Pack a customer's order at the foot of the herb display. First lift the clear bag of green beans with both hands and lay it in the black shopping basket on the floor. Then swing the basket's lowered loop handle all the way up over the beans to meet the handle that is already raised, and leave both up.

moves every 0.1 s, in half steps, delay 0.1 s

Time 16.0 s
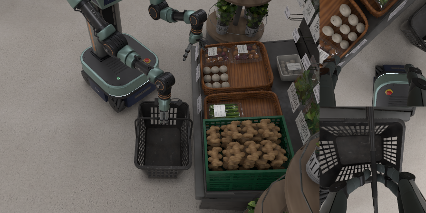C553 R508790448500598483497483402023t500480646i512520647m488520647e450724511 L553778557500600500426500433126t500575645i512426647m488426647e502745613

Rt500470500i500528500m500528500
Rt500471500i500529500m500529500
Rt500478499i500522499m500522499
Ri500513499
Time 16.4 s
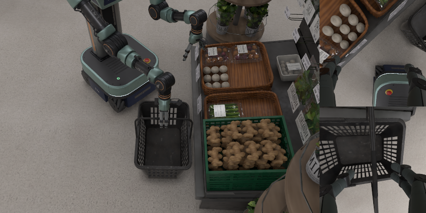C553 R508790448499598483497483402090t500446646i512553647m488553647e450724511 L553778557500600500426500433126t500575645i512426647m488426647e502745613

hold
hold
hold
hold
hold
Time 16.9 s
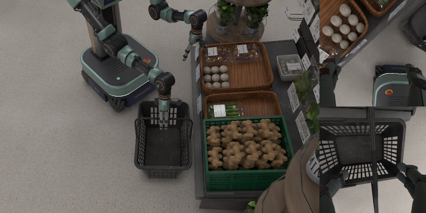C553 R508790448499599483497483402100t500441645i512558646m488558646e450724511 L553778557500600500426500433126t500575645i512426647m488426647e502745613

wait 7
R500490500
R500476500
R498462499
R498452499
R498448499
